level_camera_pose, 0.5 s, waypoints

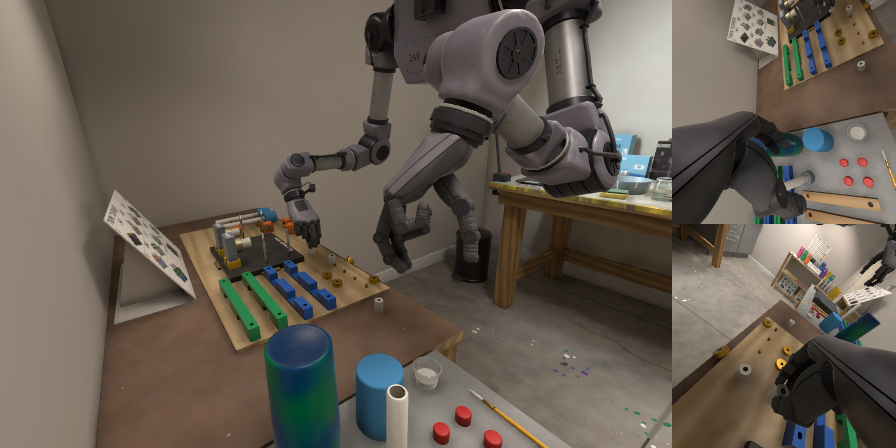R -97 374 929, -1 100 0, 53 1 -85, 12, tips 15 34 123, 22 61 125, 5 61 124, -12 41 57, -27 39 53. L 110 168 356, 16 93 -34, 87 -30 -40, 65, tips 15 -7 125, 24 -86 125, 5 -87 125, -11 -40 66, -27 -37 60. Base. Camera 466, -2 32 95, 100 5 0
R476593482499600500553501415012t500500500i500500500m500500500r500500500l500500500 L527542339516593466587470460065t500500500i500500500m500500500r500500500l500500500 B500500500

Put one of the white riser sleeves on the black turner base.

R464575488499600500553500415000t503527488i499484494m500487495r500501499l500501499 Lm500499500r500500499
